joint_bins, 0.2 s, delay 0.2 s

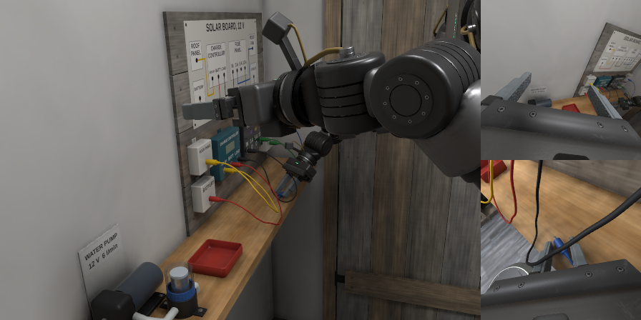R joints 20 29 -15 70 -56 -12 -162, 572 -263 15, 46 59 -66, 79 -61 0, 32. L joints -15 50 52 136 -57 -2 -97, 448 430 447, 90 -41 -15, -41 -91 -1, 110. Torso joints 917. Base. Camera 210 959 553, 36 -88 -31, -93 -36 -6

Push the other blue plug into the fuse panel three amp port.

128 128 128 127 128 128 128 0 128 128 127 128 128 128 128 255 128 128 128 128
